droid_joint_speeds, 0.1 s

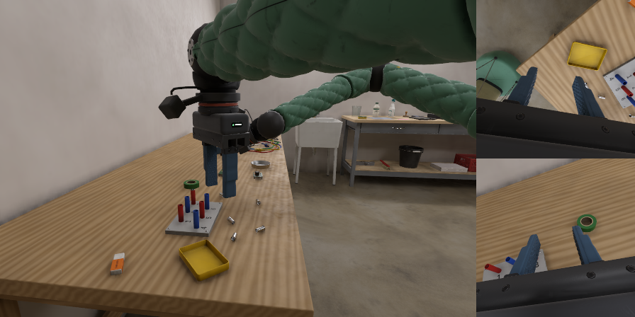R joints -29 112 16 111 33 -44 -90, 824 -625 176, 83 -30 -46, -34 -94 0, 50. L joints 107 9 -96 79 -74 90 -82, 808 -170 220, 0 1 -100, 47 -88 -1, 54. Torso joints 572. Camera 802 251 371, -6 -97 -25, -100 6 0

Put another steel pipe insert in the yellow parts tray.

[0.05, -0.03, -0.02, 0.01, 0.02, -0.01, -0.05, 0.55, -0.11, -0.24, -0.11, -0.10, -0.05, -0.16, 0.83, 0.59, 0.000]
